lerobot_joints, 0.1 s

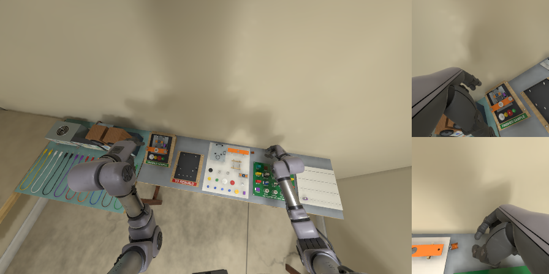R joints -7 23 93 14 -49 53, 461 -412 117, 18 34 -92, 77 -63 -9, 2, tips 16 33 122, 21 57 123, 5 43 73, -11 40 65, -27 38 58. L joints 8 -1 139 2 -106 -9, 427 265 373, 6 6 -100, -99 15 -5, 96, tips 15 12 123, 26 -105 124, 5 -106 125, -16 -106 122, -40 -102 103. Torso joints 738. Base. Head -6 64. Camera 221 -6 930, 43 -4 -90, -10 -100 0
{"right_j1.pos": -7.4, "right_j2.pos": 22.9, "right_j3.pos": 93.2, "right_j4.pos": 13.5, "right_j5.pos": -48.5, "right_j6.pos": 52.7, "right_grip.pos": 2, "right_thumb_x.pos": 15.6, "right_thumb_y.pos": 33.1, "right_thumb_z.pos": 122.3, "right_index_x.pos": 21.4, "right_index_y.pos": 57.2, "right_index_z.pos": 122.6, "right_middle_x.pos": 5.0, "right_middle_y.pos": 43.4, "right_middle_z.pos": 72.8, "right_ring_x.pos": -11.3, "right_ring_y.pos": 40.1, "right_ring_z.pos": 65.2, "right_little_x.pos": -27.2, "right_little_y.pos": 38.1, "right_little_z.pos": 58.4, "left_j1.pos": 7.9, "left_j2.pos": -1.0, "left_j3.pos": 138.8, "left_j4.pos": 1.7, "left_j5.pos": -106.4, "left_j6.pos": -9.2, "left_grip.pos": 100, "left_thumb_x.pos": 15.0, "left_thumb_y.pos": 12.2, "left_thumb_z.pos": 123.0, "left_index_x.pos": 25.9, "left_index_y.pos": -105.4, "left_index_z.pos": 124.4, "left_middle_x.pos": 5.0, "left_middle_y.pos": -106.2, "left_middle_z.pos": 125.3, "left_ring_x.pos": -16.1, "left_ring_y.pos": -106.3, "left_ring_z.pos": 121.7, "left_little_x.pos": -39.7, "left_little_y.pos": -101.9, "left_little_z.pos": 103.2, "t1.pos": 738.0, "forward.pos": 0.0, "left.pos": 0.0, "turn_left.pos": 0.0, "pan.pos": -5.7, "tilt.pos": 64.3}

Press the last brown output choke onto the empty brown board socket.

{"right_j1.pos": -4.7, "right_j2.pos": 23.9, "right_j3.pos": 90.1, "right_j4.pos": 26.5, "right_j5.pos": -45.8, "right_j6.pos": 39.9, "right_grip.pos": 15, "right_thumb_x.pos": 15.2, "right_thumb_y.pos": 25.6, "right_thumb_z.pos": 124.0, "right_index_x.pos": 22.2, "right_index_y.pos": 68.0, "right_index_z.pos": 125.2, "right_middle_x.pos": 5.0, "right_middle_y.pos": 43.4, "right_middle_z.pos": 75.1, "right_ring_x.pos": -11.3, "right_ring_y.pos": 40.1, "right_ring_z.pos": 66.9, "right_little_x.pos": -27.0, "right_little_y.pos": 38.3, "right_little_z.pos": 59.4, "left_j1.pos": 7.9, "left_j2.pos": -0.9, "left_j3.pos": 138.8, "left_j4.pos": 1.8, "left_j5.pos": -106.4, "left_j6.pos": -9.2, "left_grip.pos": 100, "left_thumb_x.pos": 15.0, "left_thumb_y.pos": 11.9, "left_thumb_z.pos": 123.1, "left_index_x.pos": 25.9, "left_index_y.pos": -105.4, "left_index_z.pos": 124.4, "left_middle_x.pos": 5.0, "left_middle_y.pos": -106.2, "left_middle_z.pos": 125.3, "left_ring_x.pos": -16.1, "left_ring_y.pos": -106.3, "left_ring_z.pos": 121.7, "left_little_x.pos": -39.5, "left_little_y.pos": -102.2, "left_little_z.pos": 103.5, "t1.pos": 738.0, "forward.pos": 0.0, "left.pos": -0.2, "turn_left.pos": 0.0, "pan.pos": -5.7, "tilt.pos": 64.3}
